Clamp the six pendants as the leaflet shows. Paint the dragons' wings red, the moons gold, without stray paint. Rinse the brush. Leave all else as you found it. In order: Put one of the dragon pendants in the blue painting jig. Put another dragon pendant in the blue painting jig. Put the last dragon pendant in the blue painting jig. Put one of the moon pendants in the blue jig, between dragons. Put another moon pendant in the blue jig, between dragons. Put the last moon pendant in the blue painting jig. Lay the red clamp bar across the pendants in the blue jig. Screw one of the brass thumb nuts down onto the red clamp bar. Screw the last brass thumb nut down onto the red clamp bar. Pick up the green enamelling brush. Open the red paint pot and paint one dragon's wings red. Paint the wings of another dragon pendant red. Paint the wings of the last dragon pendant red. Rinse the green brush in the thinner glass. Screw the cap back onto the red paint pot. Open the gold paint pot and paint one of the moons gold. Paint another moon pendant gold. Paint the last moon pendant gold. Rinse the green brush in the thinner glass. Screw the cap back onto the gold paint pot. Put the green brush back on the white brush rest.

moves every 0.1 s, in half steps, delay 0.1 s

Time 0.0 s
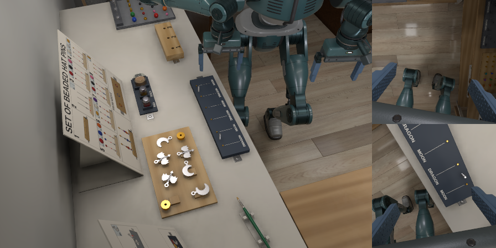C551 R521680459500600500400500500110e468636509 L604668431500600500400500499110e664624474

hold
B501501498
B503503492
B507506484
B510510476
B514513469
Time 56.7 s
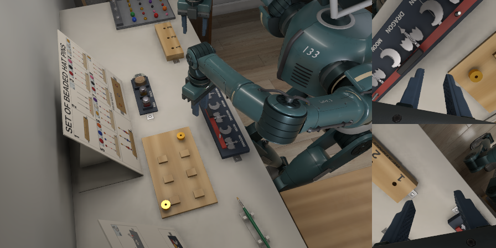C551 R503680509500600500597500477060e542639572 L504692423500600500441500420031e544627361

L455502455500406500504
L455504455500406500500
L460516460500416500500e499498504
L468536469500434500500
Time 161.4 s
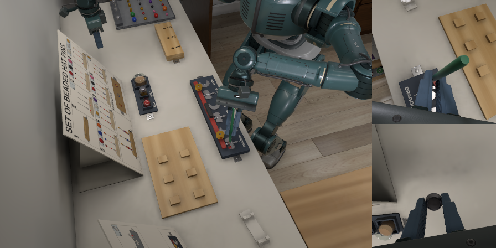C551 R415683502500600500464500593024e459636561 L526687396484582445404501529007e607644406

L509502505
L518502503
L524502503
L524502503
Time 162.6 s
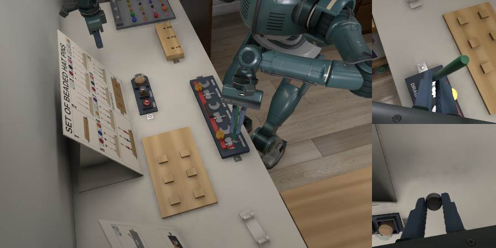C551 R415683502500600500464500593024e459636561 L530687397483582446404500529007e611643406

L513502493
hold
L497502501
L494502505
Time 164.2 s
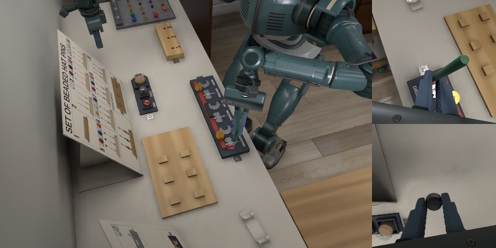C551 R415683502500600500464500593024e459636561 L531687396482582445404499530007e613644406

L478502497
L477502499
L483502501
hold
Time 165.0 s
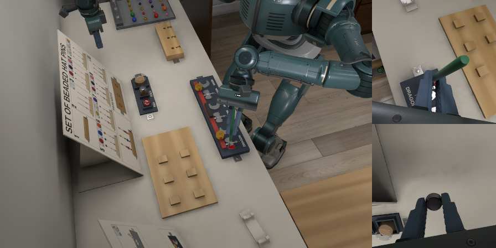C551 R415683502500600501464500593024e459636561 L527685396483582446404500529007e609643406

hold
hold
L499476502
L494456505500502500500
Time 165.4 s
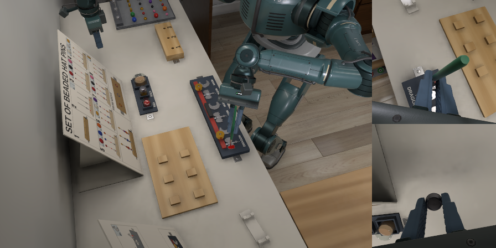C551 R415683502500600500464500593024e459636561 L528684396483582446404500529007e609642406

L468458521500514500500
L439474542500526500500
L418488556500536500500
L409494564500542500500
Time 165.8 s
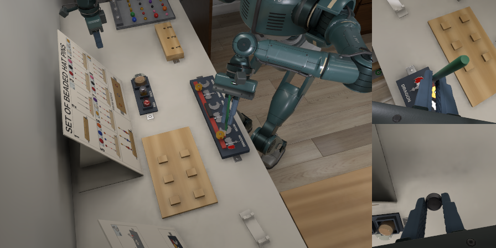C551 R415683502500600501464500593024e459636561 L521677400478582448408500538007e604639407

L406500567499544502500
L406500567499544502500
L406500567500544500500
L406500567500544500500
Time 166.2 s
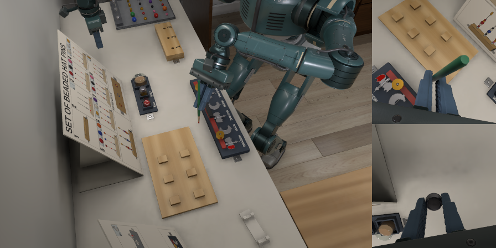C551 R415683502500600501464500593024e459636561 L501676414463582457424500565007e591639411

L406500567499544502500
L408500568499544502500
L408500568501544503500
L410500568502544501500
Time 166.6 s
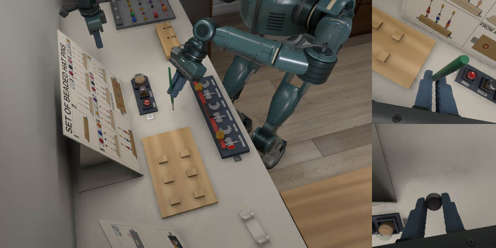C551 R415683502500600501464500593024e459636561 L481676428451582471449500586007e577640417

L410500568500542500500
L415506564499540502500
L445524542499528502500
L476544518
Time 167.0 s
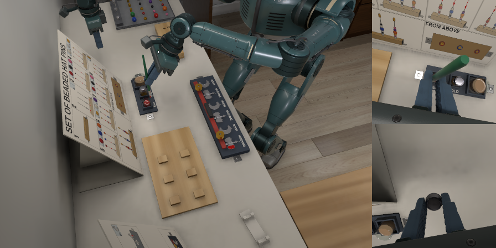C551 R415683502500600500464500593024e459636561 L462676442445582487477500597007e563642427

L495554503
L499548502
L501530498500502500500
hold
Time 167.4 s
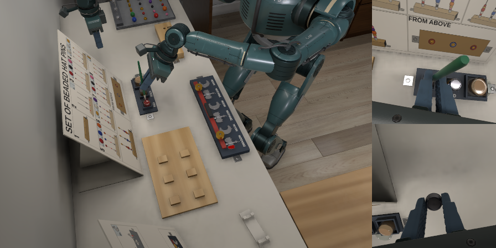C551 R415683502500600500464500593024e459636561 L459686445444582490482500598007e561647428

hold
L500498500
L500490500
L500482500
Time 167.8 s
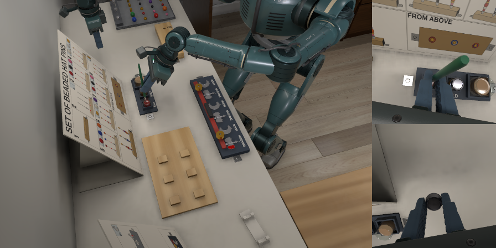C551 R415683502500600500464500593024e459636561 L459687444444582491483500599007e561648427

L502478501
L500478500
L500486500
hold
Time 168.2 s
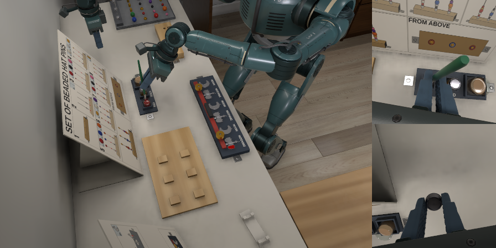C551 R415683502500600500464500593024e459636561 L459683444444582491483500599007e561646428

L500500500
hold
hold
hold
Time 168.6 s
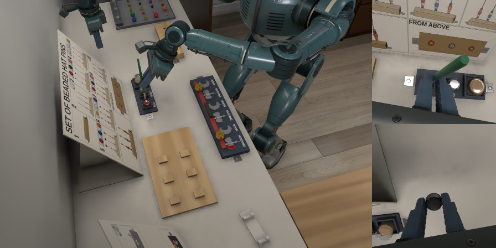C551 R415683502500600500464500593024e459636561 L459682444444582491483500599007e561646428

L503476497500498500500
L511456491500494500500
L543462469500480500500
L573484447500466500500
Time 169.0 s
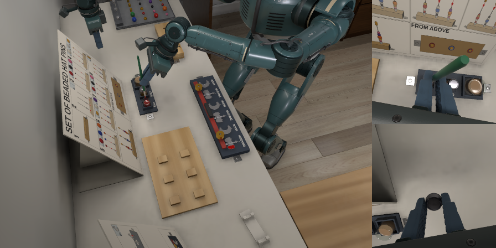C551 R415683502500600500464500593024e459636561 L460678444444582490481500598007e562643428

L592498434500458500500
L594500433501456498500
L596502434501454498500
L597500432501454498500
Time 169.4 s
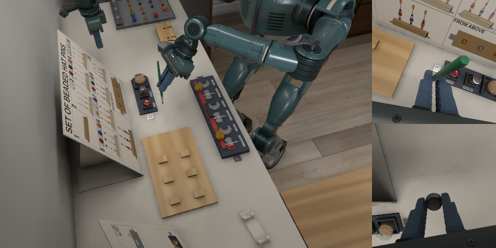C551 R415683502500600500464500593024e459636561 L478676432448582475455499589007e575640418

L597502432500456500500
L597502432501456498500
L598502434501454498500
L597500436501454498500
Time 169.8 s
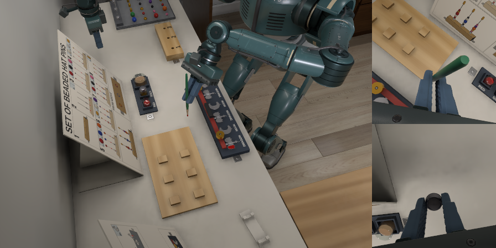C551 R415683502500600500464500593024e459636561 L498676418459582460429499570007e589638411

L598502434500456500500
L597504436500456500500
L587516443501460498500
L567528452499466497500
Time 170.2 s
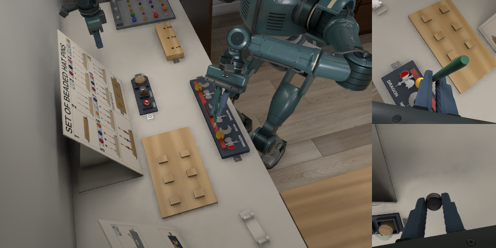C551 R415683502500600500464500593024e459636561 L519676404474582449410499544007e603639408

L537544470499480497500
L510550488
L498540499
L497522501
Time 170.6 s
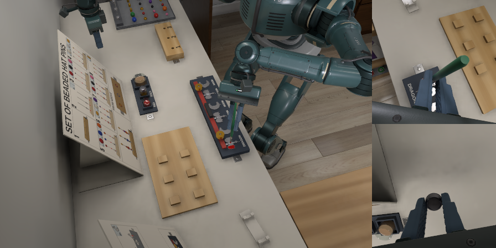C551 R415683502500600500464500593024e459636561 L528684398484582445404500529007e608642406

hold
hold
hold
L495502503
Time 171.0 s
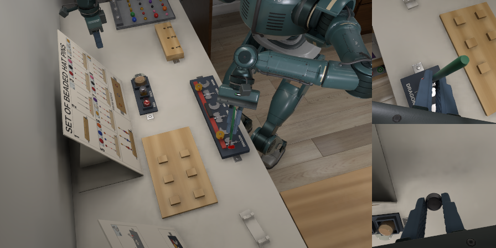C551 R415683502500600500464500593024e459636561 L528687398484582445404500529007e608643406

L492504504
L492504500
L494504494
L497504497501500503500
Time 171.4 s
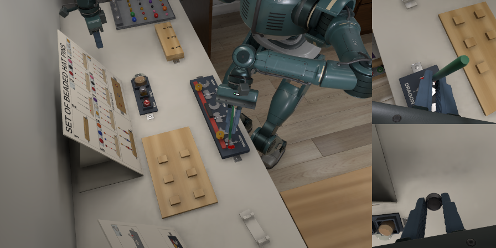C551 R415683502500600500464500593024e459636561 L527687398484582445404501529007e607643406

L501504503
L506504506
L515504507
L521504507
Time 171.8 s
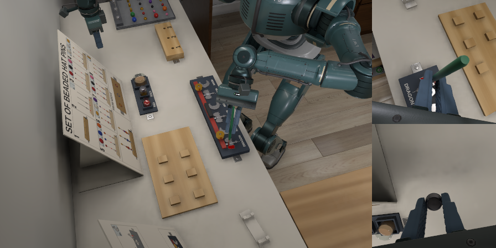C551 R415683502500600500464500593024e459636561 L527687398483582445404500529007e608643406

L521504507
hold
hold
L501504496
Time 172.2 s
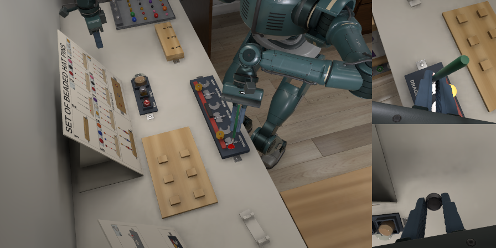C551 R415683502500600500464500593024e459636561 L530687399482582445404499529007e611644406

L500504492
L501504496
L503504503
hold
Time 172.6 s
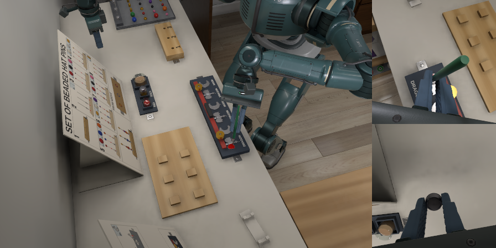C551 R415683502500600500464500593024e459636561 L530687399483582446404499529007e611644406

hold
L499504496
L496504492
L499504497
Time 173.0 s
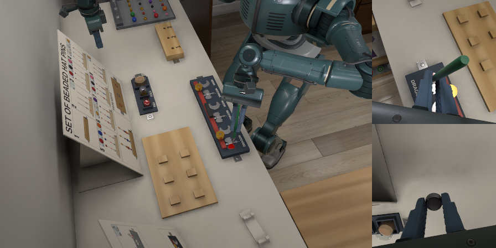C551 R415683502500600500464500593024e459636561 L530687399483582445404499529007e611644406

L503504503
hold
L502504501
L492504498
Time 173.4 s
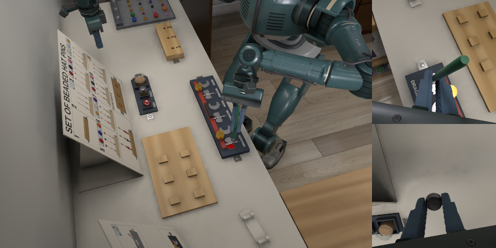C551 R415683502500600500464500593024e459636561 L530687399483582445404499529007e611644406

L484504497
L479504493
L480504492
L485504493
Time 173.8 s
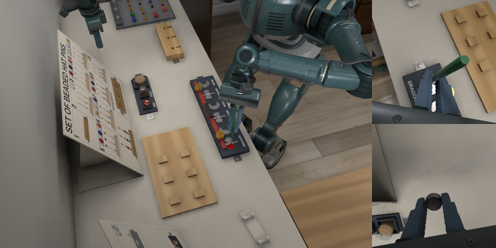C551 R415683502500600500464500593024e459636561 L528687399484582445404500529007e608644406

L493502496
L500490500
L503480503
L501482517
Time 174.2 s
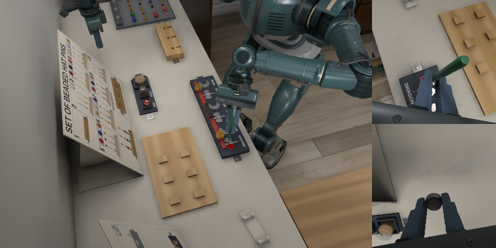C551 R415683502500600501464500593024e459636561 L527686398484582446404500529007e607643406

L495496530
L495508524
L497514510
L500514500
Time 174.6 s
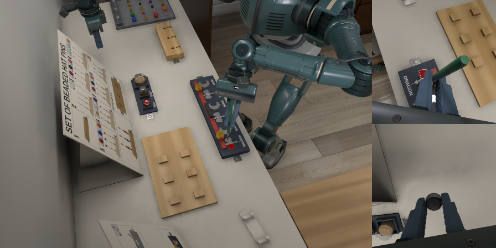C551 R415683502500600500464500593024e459636561 L526685402483582445404500529007e606642407

L500512500
hold
hold
L499504496
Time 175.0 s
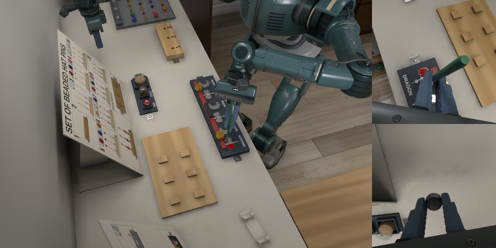C551 R415683502500600500464500593024e459636561 L526687402483582445404500529007e606643406

L496504492
L493504496
L491504501
L496504499
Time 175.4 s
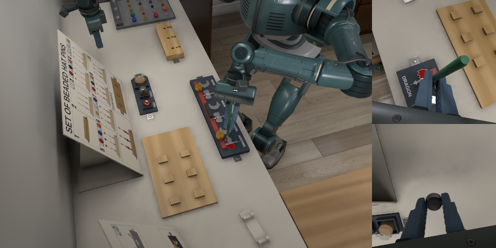C551 R415683502500600500464500593024e459636561 L526687402483582445404500529007e605643407

L501504496
L511504497
L516504501
L522504505
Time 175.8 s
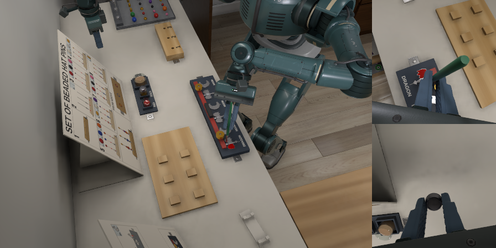C551 R415683502500600500464500593024e459636561 L526687402483582446404499529007e606644406

L520504504
L514504502
hold
L499504502
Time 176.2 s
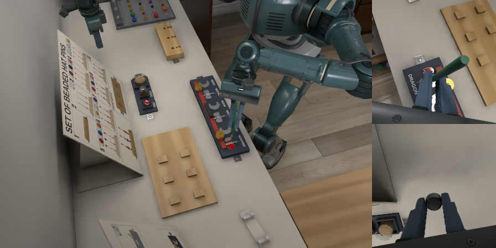C551 R415683502500600500464500593024e459636561 L529687403482582445404499529007e609644406

L495504503
L499504502
L503504499
L505504497
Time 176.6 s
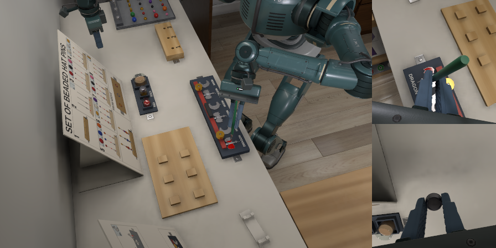C551 R415683502500600500464500593024e459636561 L529687403483582445404500529007e608644406

Le502496501
L497504501
L495504503
L498504499
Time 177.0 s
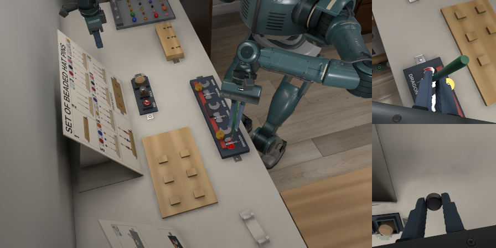C551 R415683502500600500464500593024e459635561 L529687403483582445404499529007e609643406

L505504497
hold
L503504499
L492504498
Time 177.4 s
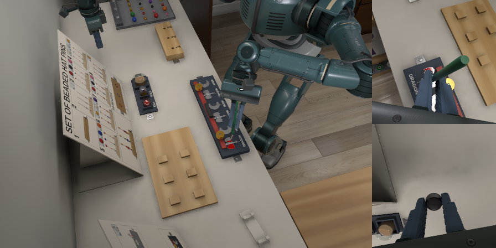C551 R415683502500600500464500593024e459635561 L530687403482582445404499529007e609643406

L485504495
L479504493
L478504495
L484504497
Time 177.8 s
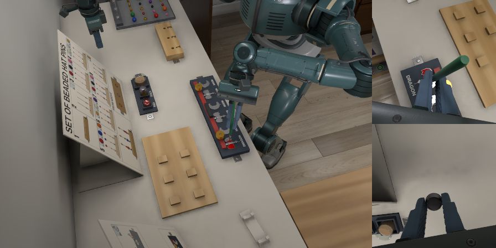C551 R415683502500600500464500593024e459635561 L527687402484582445404500529007e607643406

L494502500
L500490500
L504480499
L504480499
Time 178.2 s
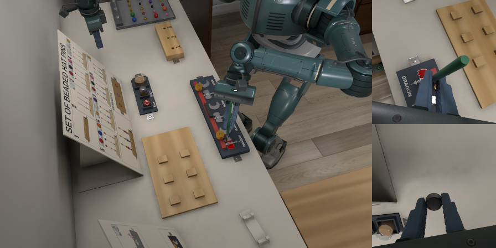C551 R415683502500600501464500593024e459635561 L526686402483582446404500529007e605643407

hold
hold
hold
L500480500
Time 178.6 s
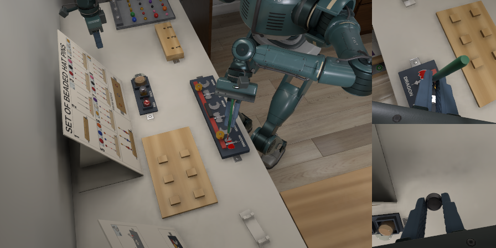C551 R415683502500600500464500593024e459635561 L526684402483582446404500529007e606642407

L495460503500502500500
L471458518500514500500
L443472537498526499500
L419488550498536499500
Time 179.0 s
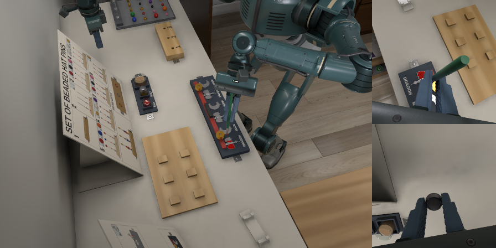C551 R415683502500600500464500593024e459635561 L524678403481582446406499533007e604639407

L409496557500542500500
L406500559500546500500
L406500559500546500500
L406500561499544502500
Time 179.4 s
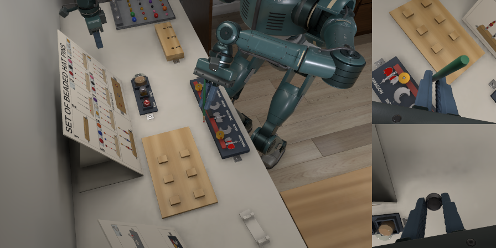C551 R415683502500600501464500593024e459635561 L505676414467582454419501559007e592638410

L406500561501544503500
L408500561502546501500
L409500562500546500500
L409500562499544502500
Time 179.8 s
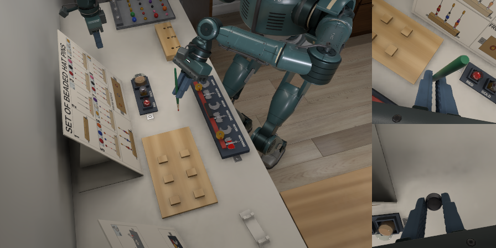C551 R415683502500600501464500593024e459635561 L486676427454582467442500582007e579639416

L409500562499544502500
L410504560499544502500
L419510557500540500500
L449526535502526501500
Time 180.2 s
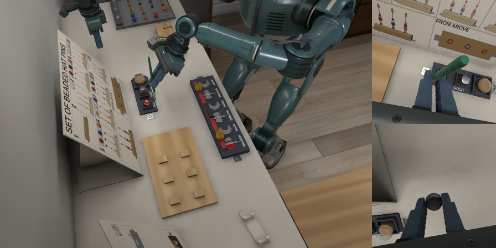C551 R415683502500600501464500593024e459635561 L466676440445582484471500596007e566641424

L479542514
L496552501499502502500
L500546500
L503528499
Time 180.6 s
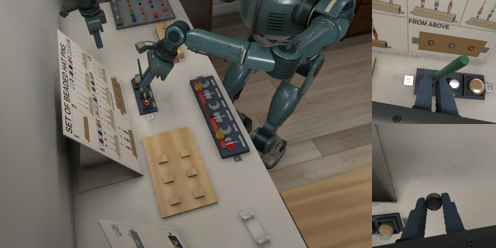C551 R415683502500600500464500593024e459635561 L459684445444582490483500599007e561646428

L503510499
hold
hold
L500492500
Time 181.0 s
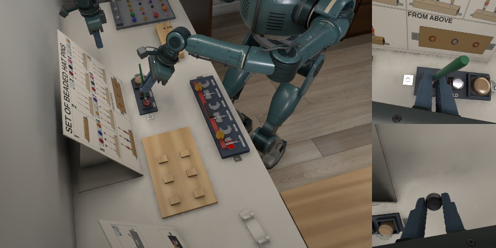C551 R415683502500600500464500593024e459635561 L460688444443582490483500599007e562648427

L500482500
L500476500
L500478500
L500486500
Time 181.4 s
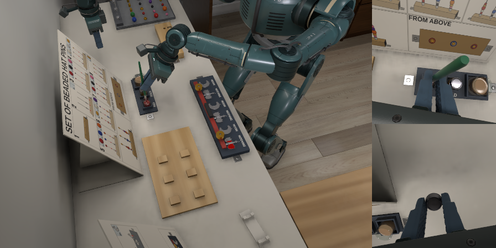C551 R415683502500600500464500593024e459635561 L460685444443582490483500599007e562647427

hold
hold
hold
hold
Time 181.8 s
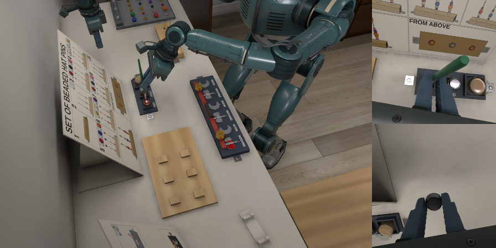C551 R415683502500600500464500593024e459635561 L460683444444582490483500599007e562646427

hold
L500478500
L508458494500496500500
L537460474500482500500
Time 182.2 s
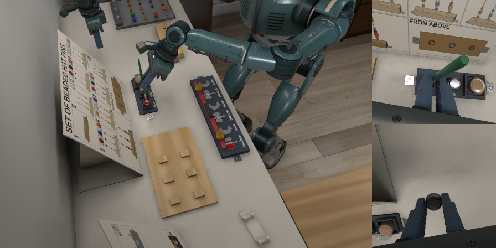C551 R415683502500600501464500593024e459635561 L459682444443582490483500599007e562645428

L571480453500466500500
L590494440500458500500
L594500439501456498500
L595502437501454498500
